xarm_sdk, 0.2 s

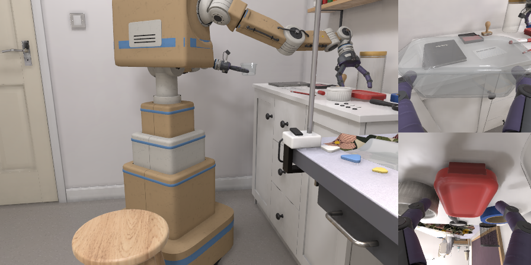R 344 -715 850, -41 -40 -82, 71 -71 0, 100, tips 0 -60 147, 0 57 148. L 497 -138 890, 47 -86 -21, -88 -48 0, 126, tips 0 79 143, 0 -82 142. Camera -1031 -978 979, 77 59 -24, 61 -79 -2
right.set_servo_cartesian([343.6, -715.3, 850.1, -179.7, 35.2, 45.0])
right.set_gripper_position(676)
right.move_thumb(0.0, -60.3, 146.7)
right.move_index(0.0, 56.6, 147.5)
left.set_servo_cartesian([497.2, -138.0, 889.6, 178.9, -77.9, -60.2])
left.set_gripper_position(850)
left.move_thumb(0.0, 79.4, 142.7)
left.move_index(0.0, -81.5, 141.6)

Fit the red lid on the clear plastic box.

right.set_servo_cartesian([345.3, -716.1, 828.8, -180.0, 34.8, 45.0])
right.set_gripper_position(712)
right.move_thumb(0.0, -61.5, 145.8)
right.move_index(0.0, 61.1, 146.5)
left.set_servo_cartesian([497.1, -137.9, 889.8, 178.9, -77.9, -60.2])
left.move_thumb(0.0, 54.1, 150.4)
left.move_index(0.0, -46.8, 151.0)
